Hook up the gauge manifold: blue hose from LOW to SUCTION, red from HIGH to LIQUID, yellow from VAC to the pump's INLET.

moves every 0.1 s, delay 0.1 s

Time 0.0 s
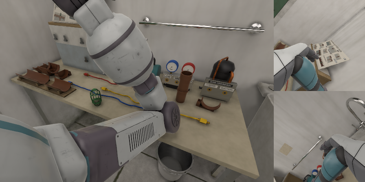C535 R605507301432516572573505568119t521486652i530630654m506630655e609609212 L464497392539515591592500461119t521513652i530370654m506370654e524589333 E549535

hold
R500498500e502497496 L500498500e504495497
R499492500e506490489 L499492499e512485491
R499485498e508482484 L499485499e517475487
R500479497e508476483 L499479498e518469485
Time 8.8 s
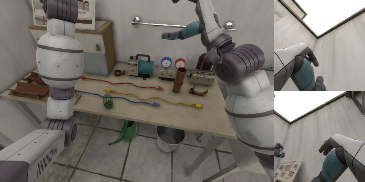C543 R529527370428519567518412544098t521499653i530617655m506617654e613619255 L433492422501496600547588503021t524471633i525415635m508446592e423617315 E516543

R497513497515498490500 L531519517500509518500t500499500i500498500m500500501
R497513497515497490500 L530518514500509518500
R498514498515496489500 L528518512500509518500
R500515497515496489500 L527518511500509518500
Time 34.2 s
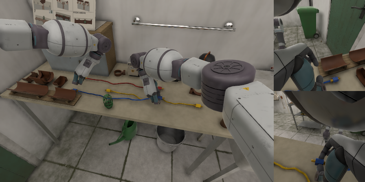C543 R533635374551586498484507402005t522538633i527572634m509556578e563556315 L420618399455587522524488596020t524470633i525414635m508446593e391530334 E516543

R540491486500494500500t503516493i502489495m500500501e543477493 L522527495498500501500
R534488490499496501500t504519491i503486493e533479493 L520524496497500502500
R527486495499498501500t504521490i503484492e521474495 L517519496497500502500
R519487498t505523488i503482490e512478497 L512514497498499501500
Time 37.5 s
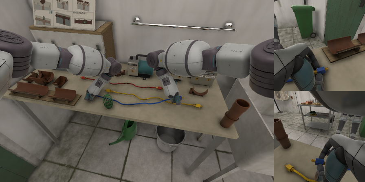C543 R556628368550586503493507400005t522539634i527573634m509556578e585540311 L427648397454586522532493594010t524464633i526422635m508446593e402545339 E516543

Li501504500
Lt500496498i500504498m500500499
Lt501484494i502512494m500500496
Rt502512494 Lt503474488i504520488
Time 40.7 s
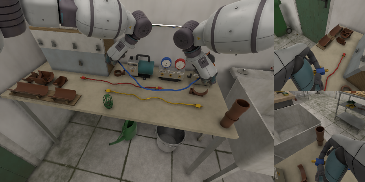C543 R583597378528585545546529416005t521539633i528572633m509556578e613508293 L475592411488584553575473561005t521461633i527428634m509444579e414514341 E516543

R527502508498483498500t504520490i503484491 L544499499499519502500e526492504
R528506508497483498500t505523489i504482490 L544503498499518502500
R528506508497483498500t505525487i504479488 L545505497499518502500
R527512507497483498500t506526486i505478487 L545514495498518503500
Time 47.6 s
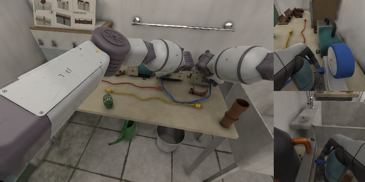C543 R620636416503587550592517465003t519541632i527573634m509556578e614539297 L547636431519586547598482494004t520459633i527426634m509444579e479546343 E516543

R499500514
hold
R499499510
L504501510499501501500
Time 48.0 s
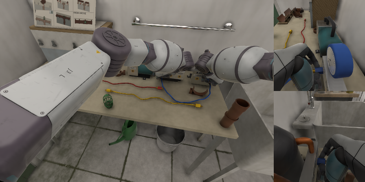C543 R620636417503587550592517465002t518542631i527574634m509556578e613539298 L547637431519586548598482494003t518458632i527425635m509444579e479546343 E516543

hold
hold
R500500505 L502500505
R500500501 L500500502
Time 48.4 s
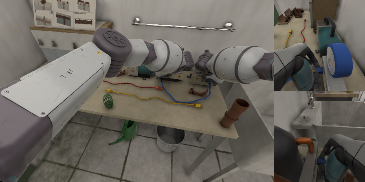C543 R620636417503586550592517465002t518543631i527574634m509556578e613540298 L547637431519586547598482494002t518457631i527425635m509444579e480546343 E516543

R500500499 L500500500
R500500499 L499500499
R500500499
hold
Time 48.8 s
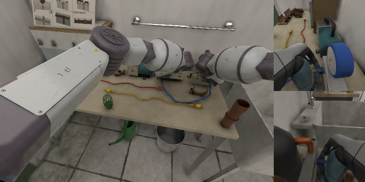C543 R620636415503586550592517465002t519542631i527574634m509556578e614538296 L546636430519586547598482493003t519458632i527426635m509444579e477545342 E516543

Rt507520490i504480489
Rt506516493i503484492m500501499
Rt505511496i502489495 Lt506481491i504520490
R501500500t501504498i500496498m500500499 L500500501t502493497i501507497
R501500501t500500499i500499500m500499501 Lt500501500i500501500
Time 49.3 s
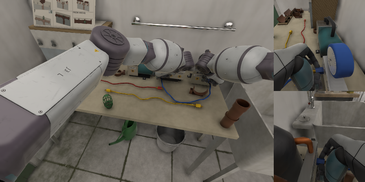C543 R620636415503587550592517465004t520541632i527573634m509557577e614538296 L546636430519586547598482493003t519459632i527426635m509444579e478545342 E516543

Rt500500499i500501500 Li500499500
R500500502 L501500502
R500499501t501500500i500501500 Lt501500500i500499500
R500498500t501498500i500503500 L500498500t501502499i500498499
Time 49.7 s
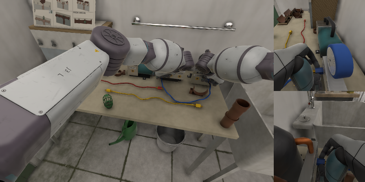C543 R620636416503587550592517466006t519539632i527575635m509556578e614538297 L547636430519586547598482493006t518461632i527424635m509444579e478545342 E516543

R500493497t502493502i499507500m500499504 L499493497t502507500i499493499m500501504
R500486494t504489502i498512500m500498508 L497487494t504511501i498488499m500500507
R500480490t504493501i499509500m500498509 L496480491t504507501i499490500m500499508
R500478488i499504500m500499509 L495477489i499496501m500500508
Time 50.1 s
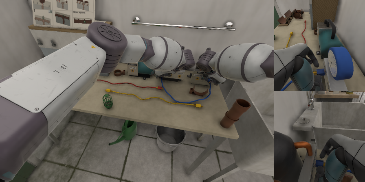C543 R620632414503587550592517465018t522531634i525584635m509554584e616536295 L546633428519586547598483493019t521469633i525415634m509445583e476542342 E516543

R500480489m499501507 L496480490m499501506
R500484492t501501500 L497485493t501500500m499501505
R500492496 L498493496m500501503
Rm500500501 Lm500500502
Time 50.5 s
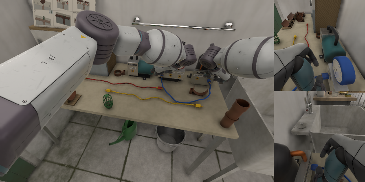C543 R620625410503586550592517466020t524530633i525586635m508554592e621530291 L544625425519586547598483493020t523470633i525414635m508445591e471536344 E516543

hold
Lm500500501
R498500500t500501500i500499501 L499499500500499500500
R491499499500496499500t500505500i500496501 L490499499501497500500
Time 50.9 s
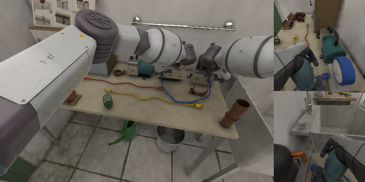C543 R620624410503587550592517466019t524530633i525586635m508554593e621529291 L544625424519586547598483493020t524470633i525414635m508446593e470535344 E516543

R483499499501490499500i501495500 L480500498502494500500
R475498500502486498500e505490495 L471500497502492499500e481493503
R470497499503484498500t500500499e505488494 L467500496502490499500
R466496499503482499500t501507497i502491497m500500497 L464500496503489500500
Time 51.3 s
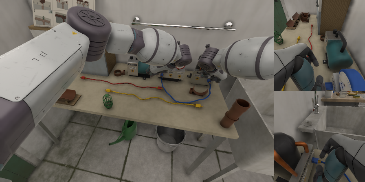C543 R613624409498586551596516477013t524535633i526582635m508554593e622527290 L536625424515585550598482500020t524470633i525414635m509446593e465534345 E516543

R466497499503481499500t500499500i500499500m500500501 L463501495503489501500
R465496501504481499500t500501500i500498500m500500501 L464500496503489501500
R464497501504481500500t500498502i499504502 L465500496502490501500
R464497502503481500500t500499501 L466501496502490501500
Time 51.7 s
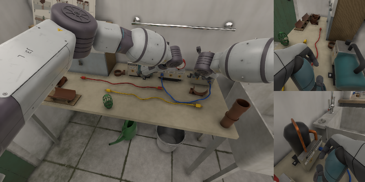C543 R596622410484583553599513509009t524536633i527578635m508554593e624524287 L518624422505582557597482517020t524470633i525414635m509446593e455532346 E516543

R464497502503481499500e502495497 L466501496502489501500
R464498502503481499500e499495500 L467502496501489500500
R464499502503481499500 L467501496501490500500
R464500502502481499500 L467501496501490501500
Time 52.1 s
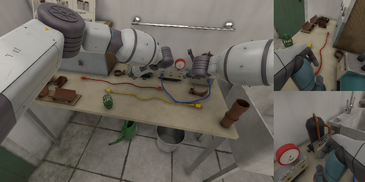C543 R582621410472581551594511533011t524536633i526580635m508554593e625522287 L505625421497581559594482530020t524470633i525414635m509446593e446532347 E516543

R465500503502481498500 L467501496500490501500
R465501503501481498500 L468502497499489500500
R466501502501481497500e500511502 L468502497499489500500
R466501502501481496500e499509502 L468502498499489500500
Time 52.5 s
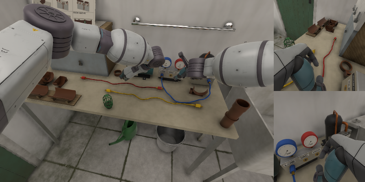C543 R565621411462581543581507558011t524536633i526580635m508554593e623522288 L491625419488581558588482543020t524470633i525414635m509446593e437532347 E516543

R466502501500481496500 L470502497498488501500
R466500503500481496500 L470501499497487501500
R467505502500482495500e489502509 L470503498497487500500
R469506503500482494500e490508509 L471502499497487500500e492503500
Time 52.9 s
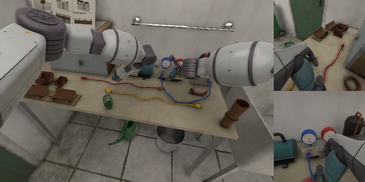C543 R550622411456584532561502579011t524536633i526580635m508554593e620524291 L477627418477582553579484559020t524470633i525414635m509446593e431534346 E516543

R471508504500482494500 L472502499496486501500
R476510505500482494500e484503512 L474499500496486501500
R479517505500483493500e485508511 L474501499495485501500
R482518506500484493500e484508511 L475500500496485500500
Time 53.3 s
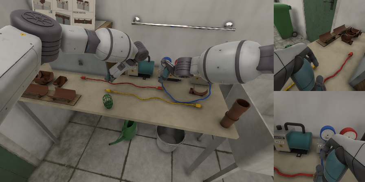C543 R537626412458589519535497594011t524536633i526580635m508554593e614525296 L463626417466585541564489576020t524470633i525414635m509446593e428535346 E516543

R485517506500485494500e485508510 L478500501497486500500
R490515505501488495500e488508508 L482500500497489500500
R494513503501492496500e493510505 L488500499498492500500
R497505502501496498500 L494499500
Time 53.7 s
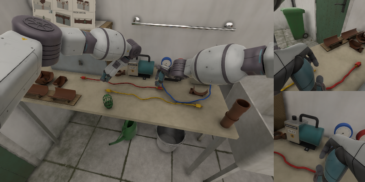C543 R531634414463592511515494599011t524536633i526580635m508554593e608529300 L454627417460587530548493587020t524470633i525414635m509446593e427539346 E516543

R499501500 L498500500
hold
hold
R492505500
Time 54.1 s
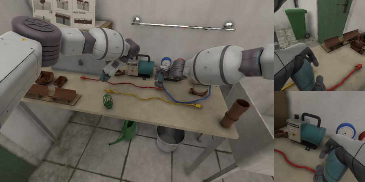C543 R531634415464593511513493599011t524536633i526580635m508554593e607530301 L452627417459587529547493588020t524470633i525414635m509446593e426539346 E516543

R485511501499501500500
R479517500499502500500
R479518501500503500500
R485519500
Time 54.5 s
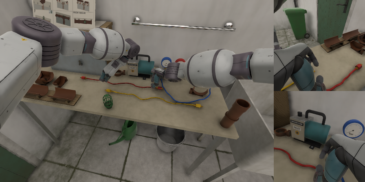C543 R524640414464593511514494599011t524536633i526580635m508554593e604534303 L453627417459587529547493588020t524470633i525414635m509446593e426539346 E516543

R493518500
R498515500
R500512500
R500507500
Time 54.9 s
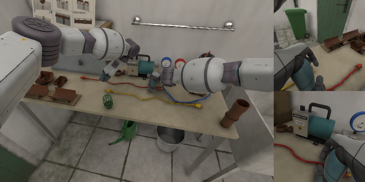C543 R521646415464593512516494599011t524536633i526580635m508554593e601542304 L453627417459587529547493588020t524470633i525414635m509446593e426539346 E516543

L500500500
hold
Rt499499501
R500504500t499501501i500498500
Rt499504501i500495500
hold
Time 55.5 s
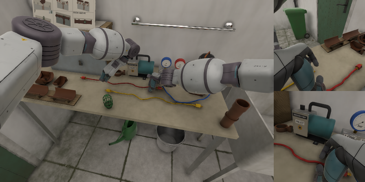C543 R521647415464593511516494599010t525536632i526580635m508554593e601543304 L453627417459587529547493588020t524470633i525414635m509446593e426539346 E516543

Ri500495500
Ri501495500
Rt500502501i501495500
Ri501495500
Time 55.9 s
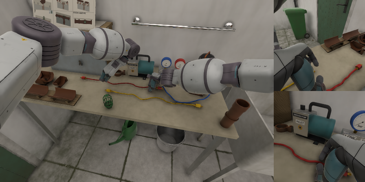C543 R521647415464593511516494599004t525540633i527574636m508554593e601543304 L453627417459587529547493588020t524470633i525414635m509446593e426539346 E516543

Rt499503501i500495500
Rt499504500i500495500
Rt499504500i500496500
Rt499504500i501495499
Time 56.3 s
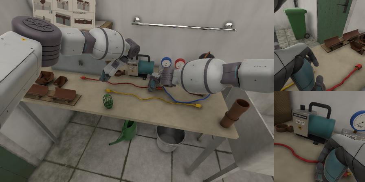C543 R521647415464593512516494599000t525542633i527568636m508554593e601543304 L453627417459587529547493588020t524470633i525414635m509446593e426539346 E516543

Rt499504501i501495499
hold
Rt499500500i500499499
Rt501510495i502490493m500500498
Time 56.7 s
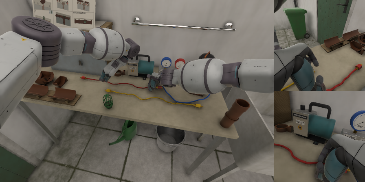C543 R521647415464593512516494599000t525544633i528566636m508554593e601543304 L453627417459587529547493588020t524470633i525414635m509446593e426539346 E516543

Rt502519489i504481486m500499496
Rt504527484i506475480
R501501501i505475481m500500496
R501497501t503526485m500500496
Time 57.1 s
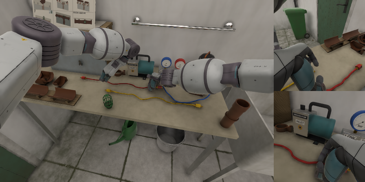C543 R521647415464593512516494599000t525545633i528565636m508553590e601543304 L453627417459587529547493588020t524470633i525414635m509446593e426539346 E516543

R500491501i506475481m500500496
R500484500t503525485i505476481m500500496
R500478500t503521488i505478484m500500496e502481499
R500476500t502518490i504482487m500500496e502480499
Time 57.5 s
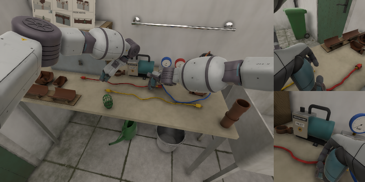C543 R521643415464593512516494599000t525546633i528565636m508554585e602541304 L453627417459587529547493588020t524470633i525414635m509446593e426539345 E516543

R500485500t501514493i503485490m500500496e501486499
R501495500t501513494i503486491m500500496e501495499
Rm500501497e500499500
R500501500500500501500t501513493
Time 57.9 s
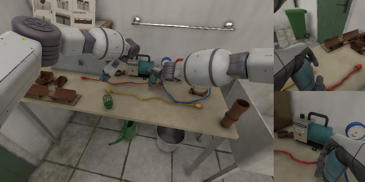C543 R521637415464593512516493599000t525545634i528565637m508554581e602535304 L453627417459587529547493588020t524470633i525414635m509446593e426539346 E516543

Rm500502499
hold
hold
hold
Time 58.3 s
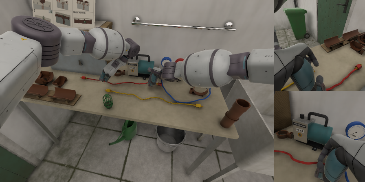C543 R521637415463592512516494599000t525545634i528565637m508556578e603535303 L453626417459587529547493588020t524470633i525414635m509446593e426539346 E516543

hold
R496487498
R493474494
R500464486t501515493i503485490e511471492
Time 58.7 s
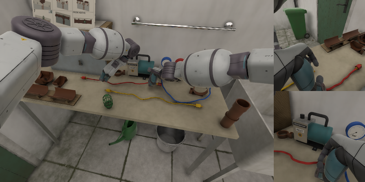C543 R521637414463592512516494599000t525545634i528565637m508556578e603534303 L453627417459587529547493588020t524470633i525414635m509446593e426539345 E516543

R511465477500499500500t501513493i503486491
R527473471500498500500t501514492i503485489
R537486466499497500500t502517491i504482488
R540495462499497500500t502520489i504480486e542488467
